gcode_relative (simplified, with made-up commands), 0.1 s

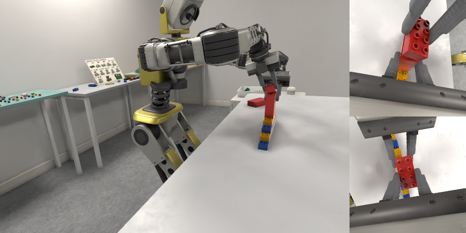R 429 5 200, 31 24 -92, 95 -6 31, 31. L 436 39 150, -5 -76 -65, -100 6 0, 31. Base. Camera 476 -887 373, -45 84 -31, 89 45 -7

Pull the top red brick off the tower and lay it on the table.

T1 G91 G1 X-0.3 Y-0.4 Z1.9 A0.3 B-0.4 C0.0 S20.9
T2 G91 G1 X0.0 Y0.0 Z0.0 A0.0 B0.0 C0.0 S0.3
